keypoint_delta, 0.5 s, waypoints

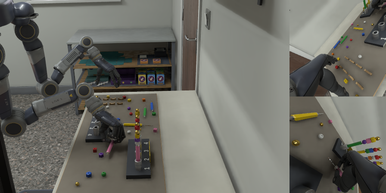R -145 675 1102, -5 92 -39, 99 0 -12, 2, tips 18 34 106, 18 58 108, 7 44 67, -10 40 60, -21 39 54. L -214 604 1592, 0 100 0, -93 0 36, 96, tips 15 12 123, 21 -106 124, 4 -106 125, -13 -107 122, -28 -104 102. Base. Camera 1462, -1 39 92, 100 3 0

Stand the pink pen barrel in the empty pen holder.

R483450516509517568500518570t500501499i500498499m500500499r500500499l500501499 L500500500 B500500500
